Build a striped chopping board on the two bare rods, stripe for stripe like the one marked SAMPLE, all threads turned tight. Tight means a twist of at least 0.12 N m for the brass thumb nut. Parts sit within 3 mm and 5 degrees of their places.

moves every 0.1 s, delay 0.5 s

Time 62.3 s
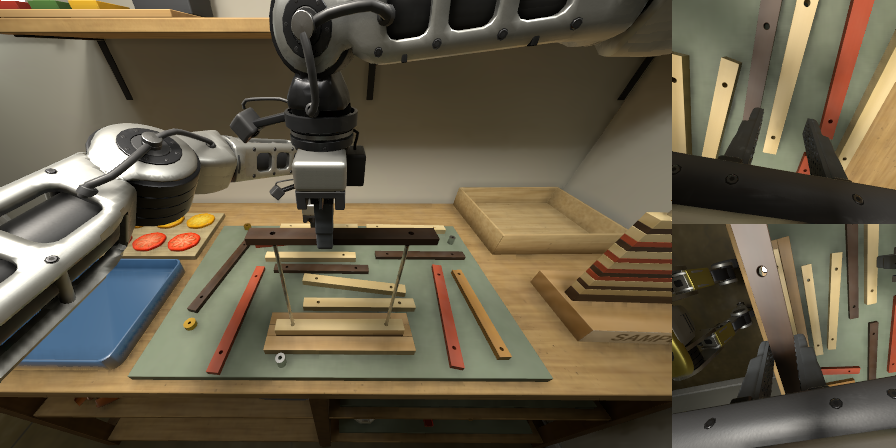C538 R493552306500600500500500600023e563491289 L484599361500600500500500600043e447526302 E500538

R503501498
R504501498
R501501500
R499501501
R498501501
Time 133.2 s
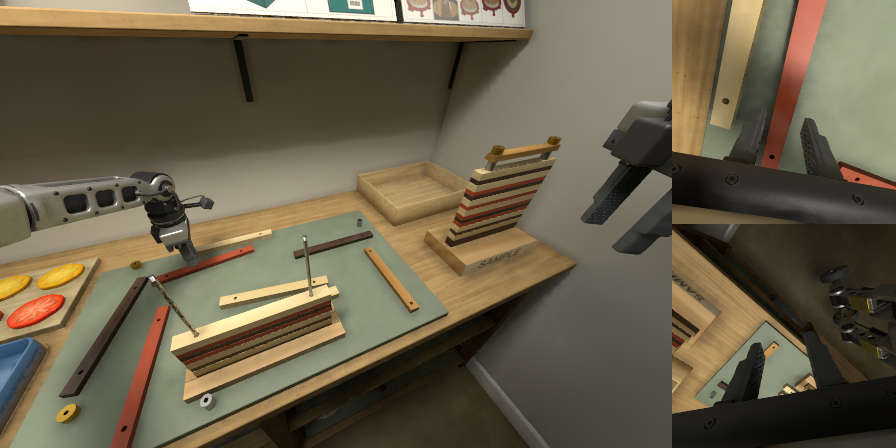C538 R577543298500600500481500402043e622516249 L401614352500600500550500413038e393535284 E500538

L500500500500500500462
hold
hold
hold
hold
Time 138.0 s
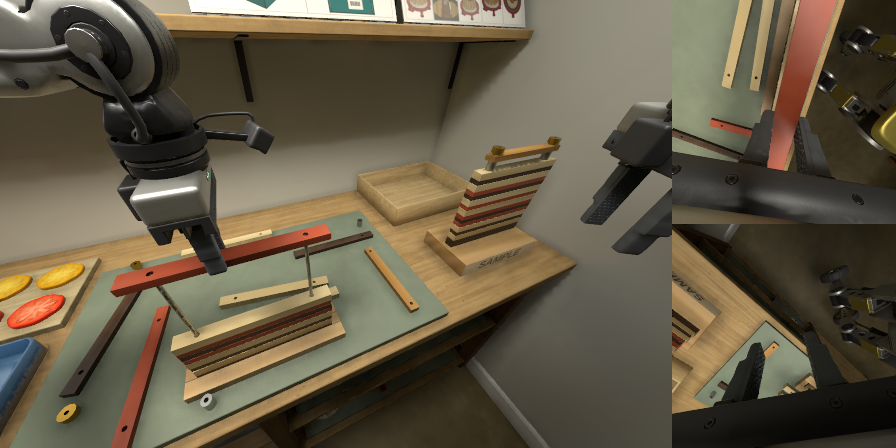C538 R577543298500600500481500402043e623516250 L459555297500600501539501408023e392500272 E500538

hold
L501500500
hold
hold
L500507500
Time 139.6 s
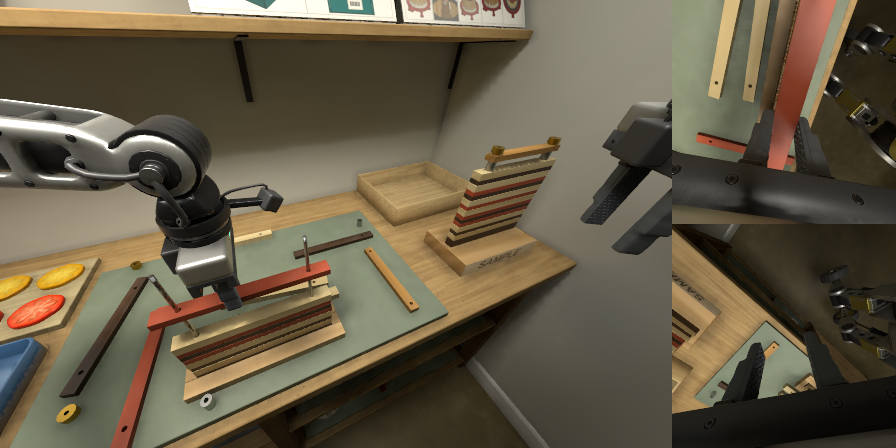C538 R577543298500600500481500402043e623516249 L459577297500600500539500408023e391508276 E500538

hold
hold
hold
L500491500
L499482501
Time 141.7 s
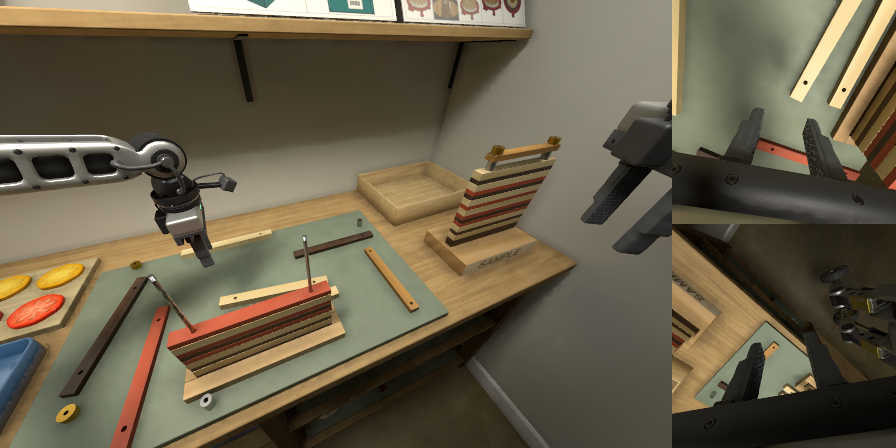C538 R577543298500600500481500402043e622516249 L426587332501600500548499412043e385519274 E500538

L457513525500498501500
L461513524500498501500
L471510519
L481506513
L491503507501500500500
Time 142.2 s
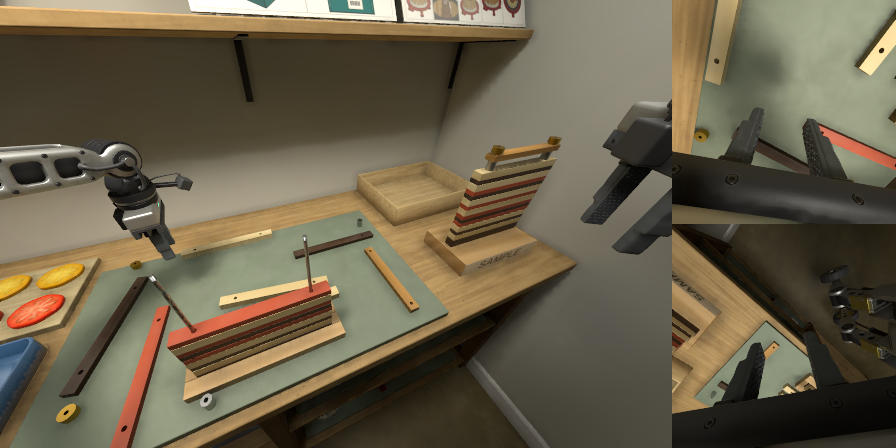C538 R577543298500600500481500402043e623516249 L399592341501600500552499415043e383523272 E500538

hold
hold
hold
B500500499
B500500489
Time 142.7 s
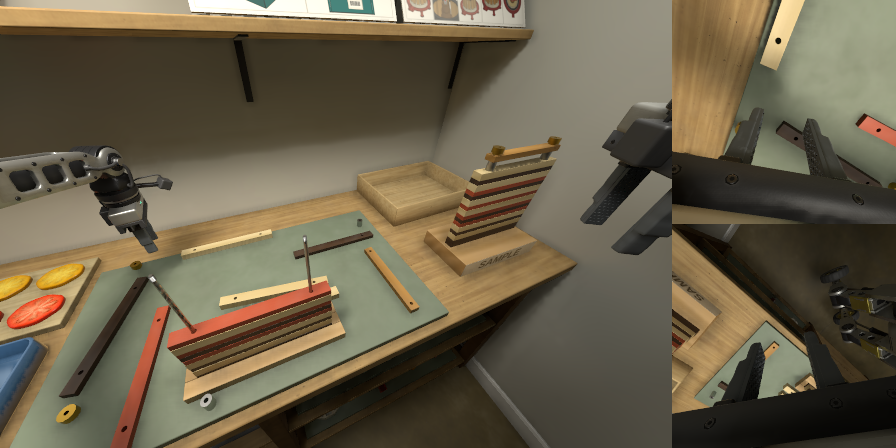C538 R577543298500600500481500402043e623516249 L380598352500600499554500416043e391530282 E500538

B500500472
L502499501 B500500455
R502500499 B500500448
B500500451
B500500463
R499500500 B500500481
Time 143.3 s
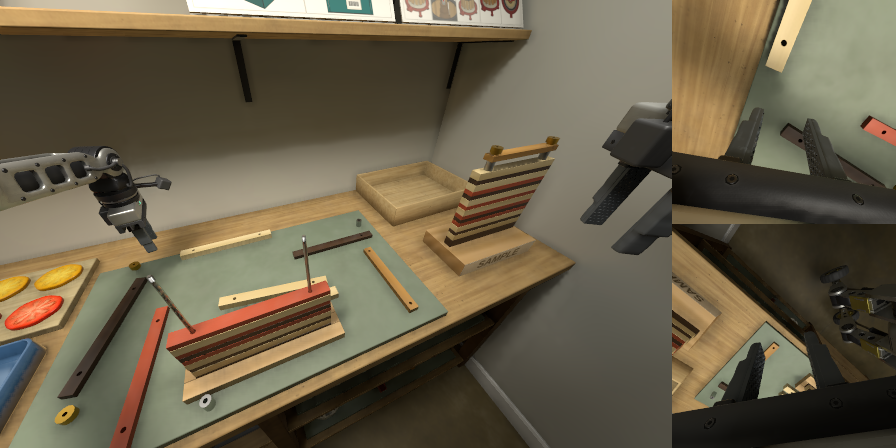C538 R577543298500600500481500402043e623516249 L379599352500600500554500416043e391530282 E500538

R499500501
L498501499
hold
hold
hold
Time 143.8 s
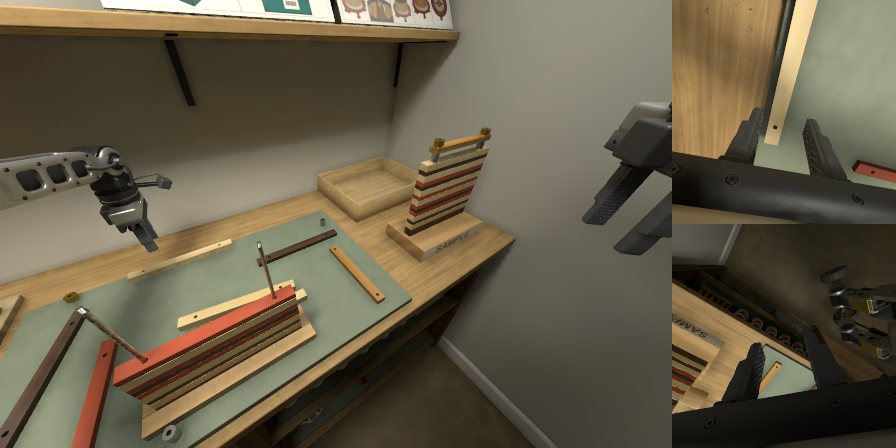C538 R578543298500600500481500402043e622517249 L380598353500600500554500416043e391530283 E500538

L501509502500500500495
L502519504
L504528503
L505533502
L504534501500499500500
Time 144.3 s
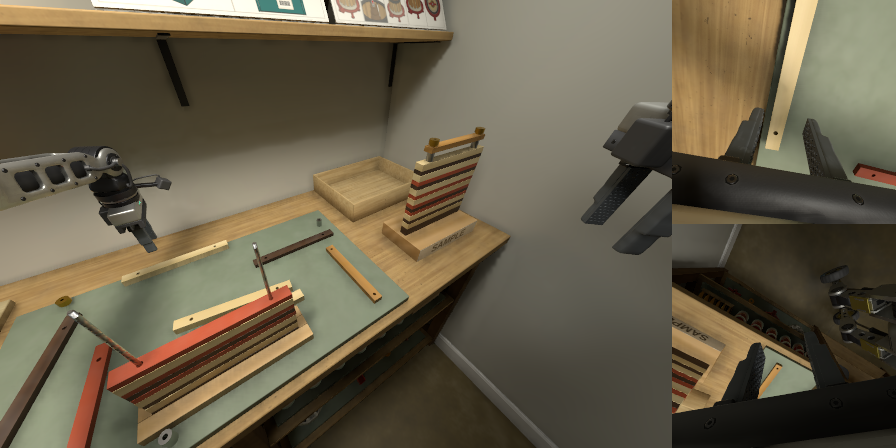C538 R578543298500600500481500402043e623517249 L379599352500600500554500416043e391530282 E500538

L502530501
L500522500
L500514499
L499507500
L500502500
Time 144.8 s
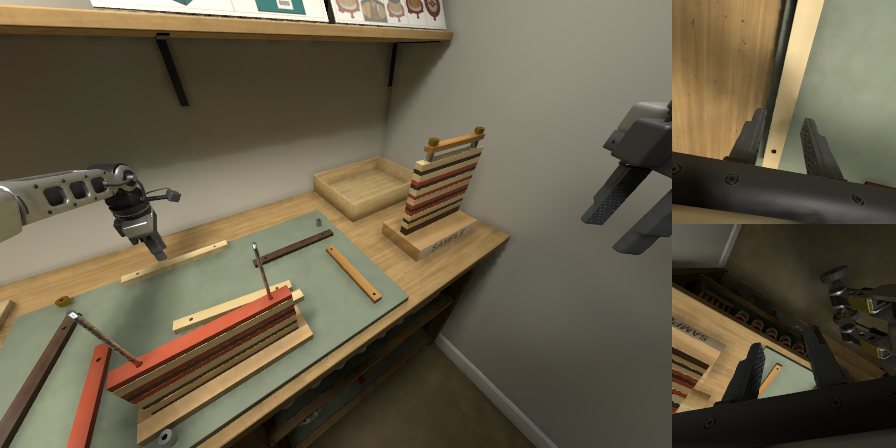C538 R578543298500600500481500402043e623517249 L381610353500600500554500416038e394536285 E500538

hold
L500499500500500500462
hold
hold
hold
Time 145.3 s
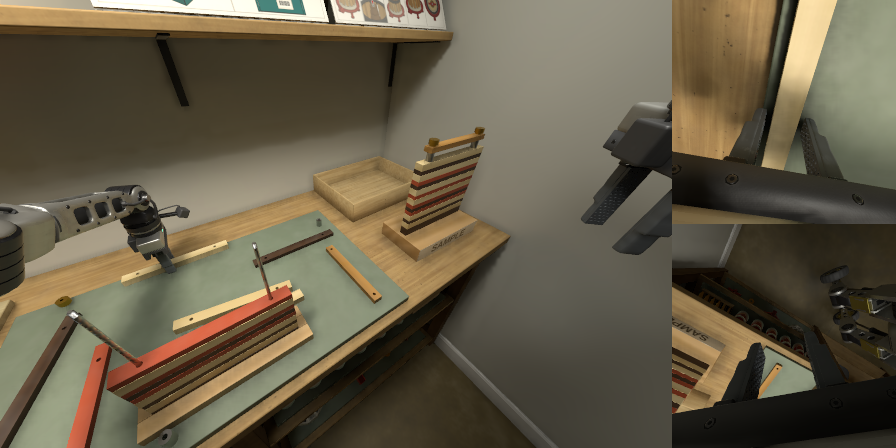C538 R578543298500600500481500402043e623517249 L381621353500600500555500417038e398543287 E500538

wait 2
L500491500
L500481500
L503475499500502500500
L509473497500504500500
L521472491500507500500
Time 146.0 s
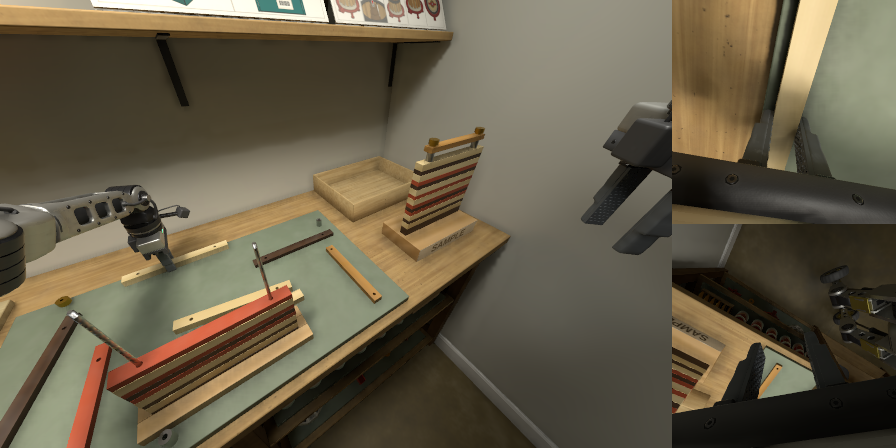C538 R578543298500600500481500402043e623517249 L381621353500600500555500417023e398543287 E500538

L533472486500509500500
L541472483500509500500
L545473482499508499500e491478488
L546474482499507499500
L546474482499507500500
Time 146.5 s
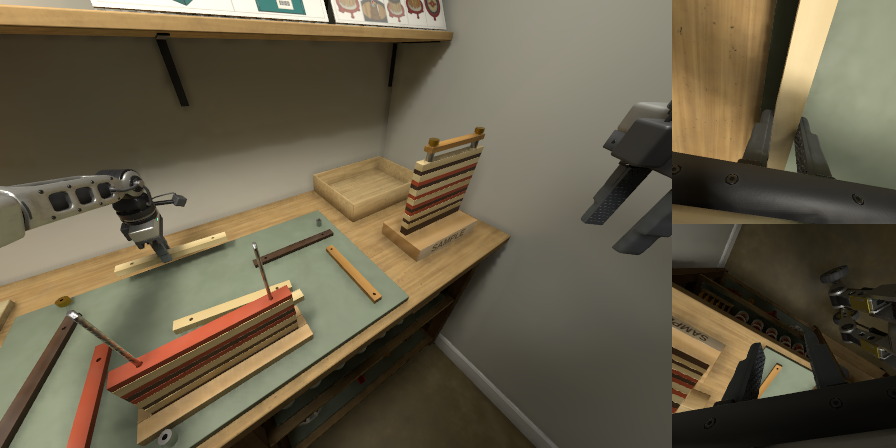C538 R578543298500600500481500402043e623517249 L384609352500600500551500414023e393536284 E500538

L546474482500507500500
L546473483500506499500
L546473483499506499500
L546472483499506499500
L545472483500506500500e511482506
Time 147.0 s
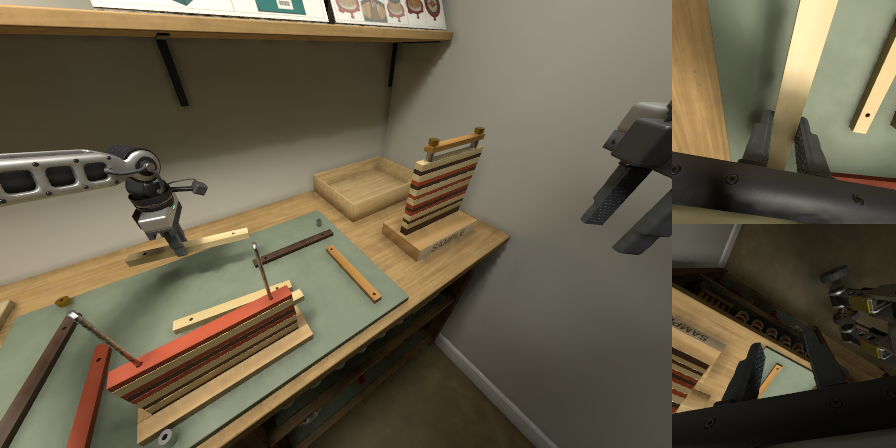C538 R578543298500600500481500402043e623517249 L407594343500600500537500407023e386524276 E500538

L545472482500505500500e514480507
L544472482500505500500
L544472482499506499500
L544472481499506499500
L544473480500506500500
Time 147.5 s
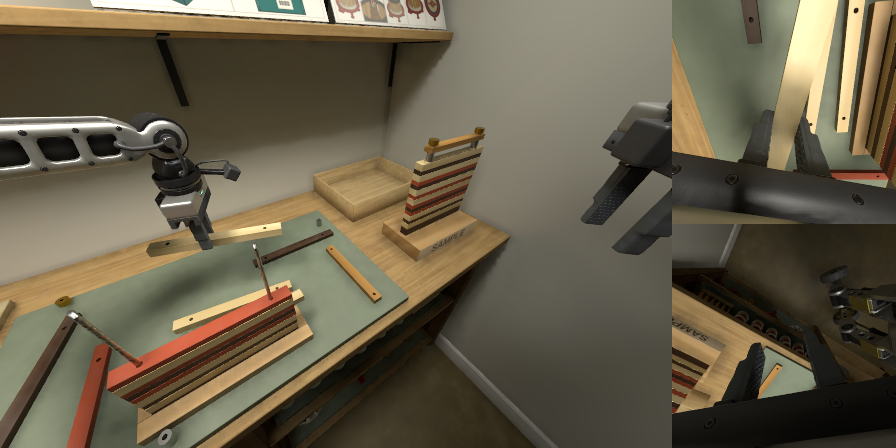C538 R578543298500600500481500402043e623517249 L432579334500600500526500403023e388517276 E500538

L545474479500506500500
L544474479500506500500e527480508
L544475479500506499500e529479506
L544475478500505499500
L543476478500505500500
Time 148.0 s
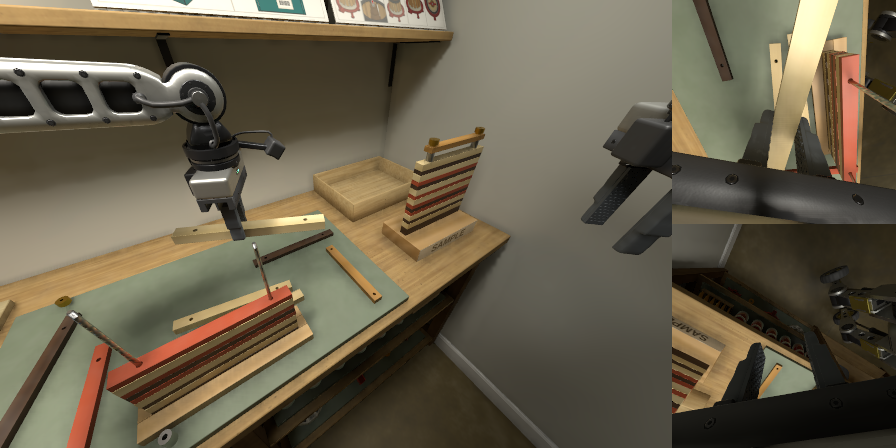C538 R578543298500600500481500402043e623517249 L456564324500600500516500401023e397507281 E500538

L539478480499505500500
L530483484
L520489490500502499500
L510494495
hold
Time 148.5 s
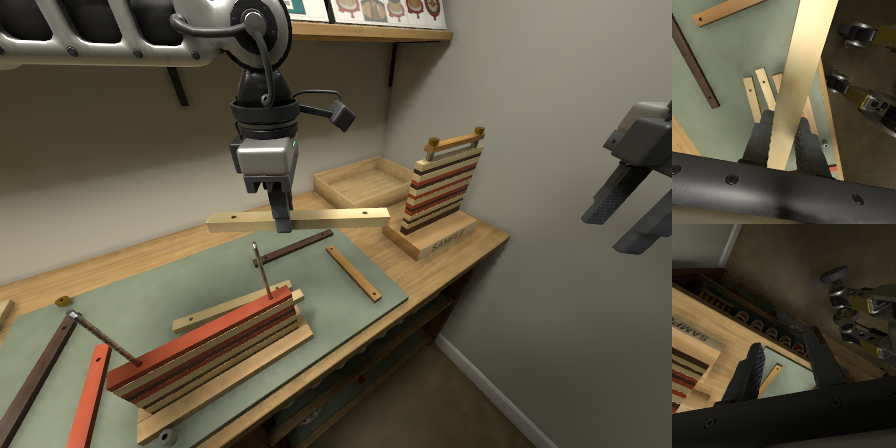C538 R578543298500600500481500402043e623517249 L481550312500600500505501400023e412496285 E500538

hold
hold
B500500503
B500500511
B500500522
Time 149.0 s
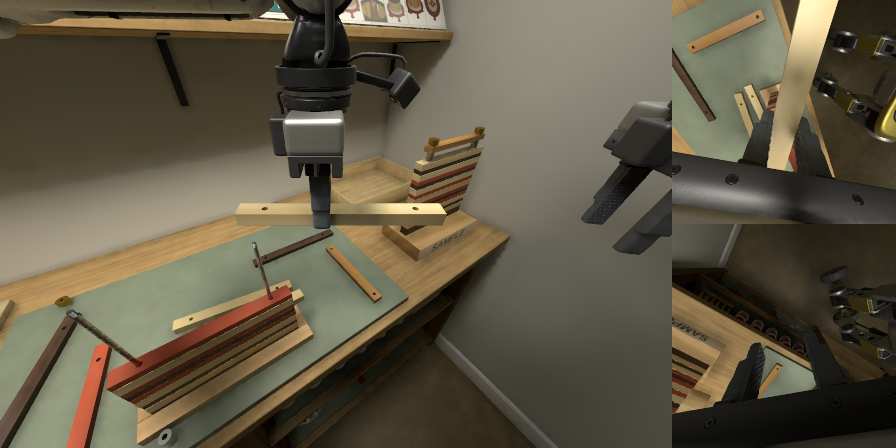C538 R578543298500600500481500402043e622516249 L493543306500600500500500400023e423491287 E500538

L499500500 B500500534
R499500501 B500500544
L499500500 B500500554
L499500500500499500500 B500500562
R499500500 B500500568
B500500572
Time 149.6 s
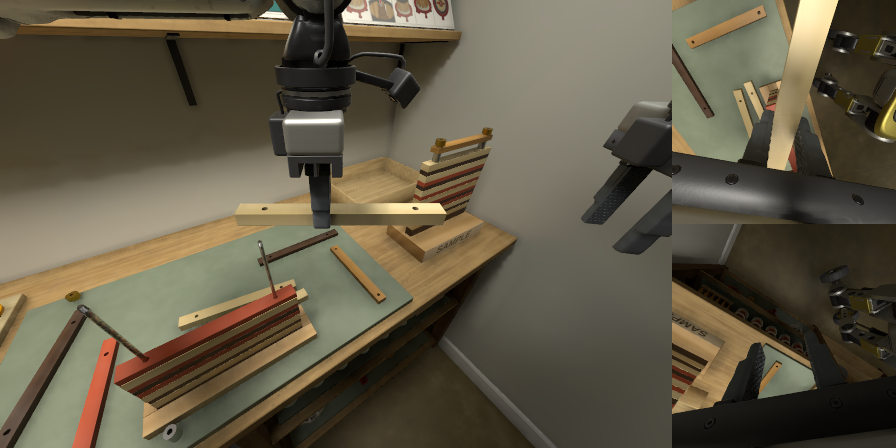C538 R578543298500600500481500402043e622517249 L493543306500600500500500400023e423491287 E500538

B500500575
B500500577
B500500577
B500500574
B500500569
